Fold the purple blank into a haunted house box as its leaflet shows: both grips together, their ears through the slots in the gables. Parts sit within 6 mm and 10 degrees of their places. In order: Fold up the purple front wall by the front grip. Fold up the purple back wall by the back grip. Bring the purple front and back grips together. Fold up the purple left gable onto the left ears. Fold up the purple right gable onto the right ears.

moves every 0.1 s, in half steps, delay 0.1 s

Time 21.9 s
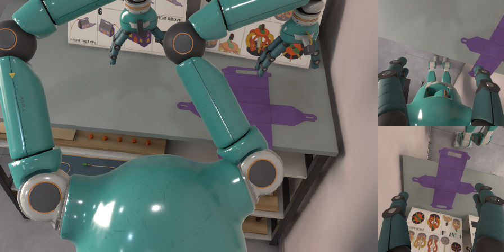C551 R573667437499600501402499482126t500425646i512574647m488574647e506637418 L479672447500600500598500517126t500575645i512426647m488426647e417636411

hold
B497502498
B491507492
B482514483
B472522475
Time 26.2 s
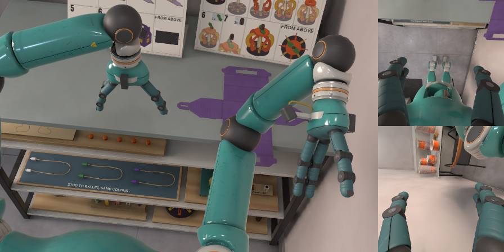C551 R561634335481534408502594534126t500425646i512574647m488574647e548687389 L477672402500600500600500490126t500575645i512426647m488426647e408636384

R393492610429568440500e589582465
R381520628428576427500e593564456
R380552641430580417500e591546447
R395590651432582410500
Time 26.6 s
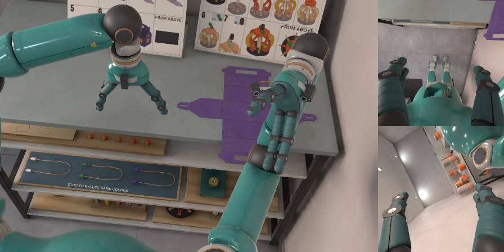C551 R533635364437506422554575462126t500425646i512574647m488574647e567701380 L477672402500600500600500490126t500575645i512426647m488426647e408636384

R422628654432582410500
R455660650435580410500
R488666633444578414500
R515646610461576420500
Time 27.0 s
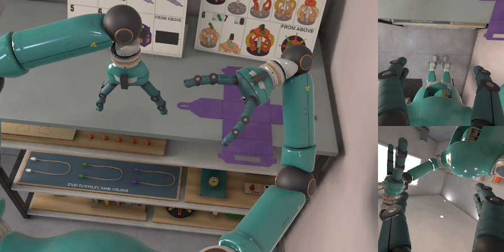C551 R521667396413529461542506410126t500425646i512574647m488574647e583704368 L477672402500600500600500490126t500575645i512426647m488426647e408636384

R536624592476572427500
R558606580486568434500e547454454
R575594568490564439500e541454455
R588584555491558444500e535460454
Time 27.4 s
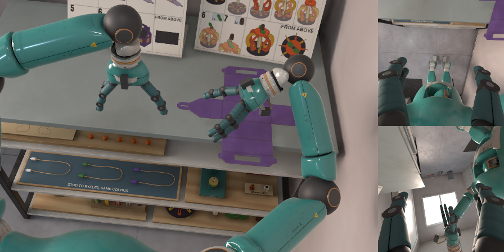C551 R530690414423563492496483402126t500425646i512574647m488574647e592696358 L477672402500600500600500490126t500575645i512426647m488426647e408636384

R596572543494552451500
R600562534496548455500
R596552524497542460500
R587540516498536466500e516474472
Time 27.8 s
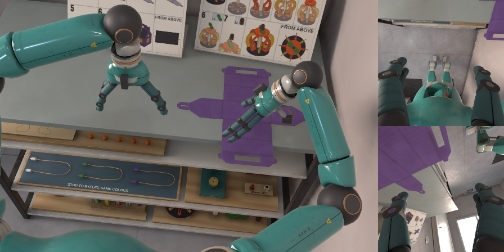C551 R552706423451586513454487412126t500425646i512574647m488574647e597690350 L477672402500600500600500490126t500575645i512426647m488426647e408636384

R577530510500528471500e514478471
R566522505499522476500e511480476
R551516502500518481500e506490487
R533510500501512487500e506492487
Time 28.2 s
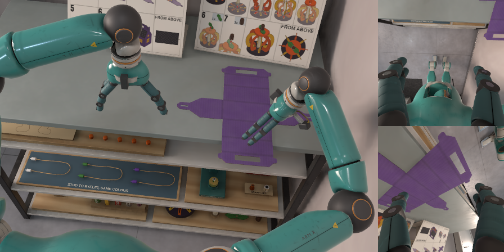C551 R569713425474594520434498425126t500425646i512574647m488574647e600686346 L477672402500600500600500490126t500575645i512426647m488426647e408636384

R517506499500506493500
hold
hold
hold
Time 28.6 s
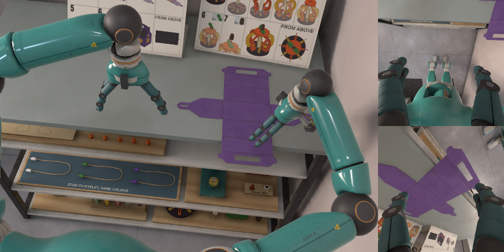C551 R572714425477595521432500427126t500425646i512574647m488574647e600685345 L477672402500600500600500490126t500575645i512426647m488426647e408636384

hold
R500526500t500506500i500494500m500494500 L482504505500498500500t500494500i500506500m500506500
R500552500t500512500i500488500m500488500 L462508514t500488500i500512500m500512500
R500564500t500509500i500494500m500494500 L444510521499496497500t500488500i500512500m500512500
R500558500t500508502i500495501m500495501 L435512522500494496500t500490500i500511500m500511500
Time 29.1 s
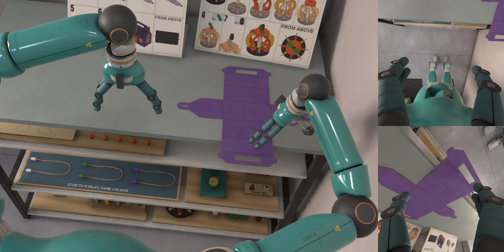C551 R572723425477595521432500426112t500435646i512564647m488564647e601688343 L470673405501600500600499492111t500565646i512437647m488437647e401637385

R500536500t500498500i500499500m500499500 L430514524499494494500t500493500i500511500m500511500
R500514500t500500499i500497499m500497499 L430512524498494492500t500495500i500511500m500511500
Rt500500498 L429512525499492490500t500495500i500511500m500511500e427518488
Rt500504500i500498500m500498500 L430514524499494490500t500494500i500511500m500511500e427518484
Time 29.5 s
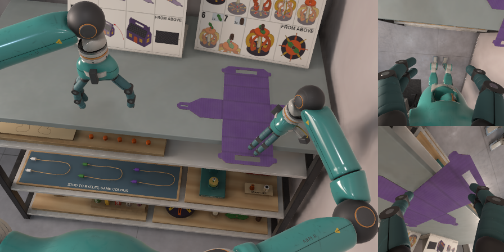C551 R572727425477595521432500427109t500436646i512562647m488562647e601689342 L455676410507600500600493497091t500557646i512449647m488449647e385642384

Rt500519502i500486502m500486502 L430514524499494487500t500492500i500511500m500511500
Rt500501500i500500501m500500501 L429514525498494484500t500492500i500511500m500511500
Ri500502499m500502499 L429514525496494483500t500491500i500512500m500512500
L429514525498494482500t500491500i500512500m500512500
